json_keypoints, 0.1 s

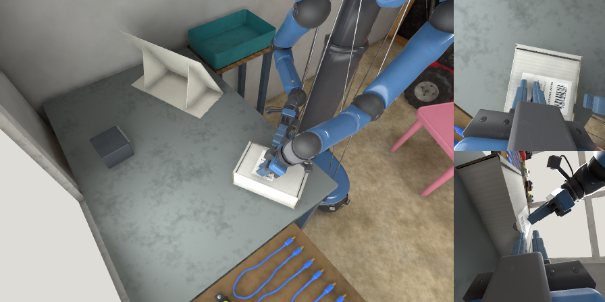R 363 -271 953, 94 -33 -13, 13 -5 99, 16. L 487 -318 947, -14 -45 -88, -95 31 -1, 14. Base. Camera 976 -380 1720, -58 -7 -81, -12 99 0
{"right": {"points": [250.4, -232.0, 969.5, 360.4, -270.4, 935.3, 365.0, -272.0, 971.2]}, "left": {"points": [503.6, -264.0, 1053.1, 471.0, -313.1, 947.2, 503.2, -323.7, 947.6]}, "base": [0.0, 0.0, 0.000]}

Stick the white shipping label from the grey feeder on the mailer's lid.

{"right": {"points": [252.0, -232.9, 968.8, 362.0, -271.1, 934.4, 366.6, -272.8, 970.3]}, "left": {"points": [503.7, -264.4, 1046.5, 470.2, -312.6, 940.4, 502.4, -323.2, 940.5]}, "base": [0.1, 0.1, 0.000]}
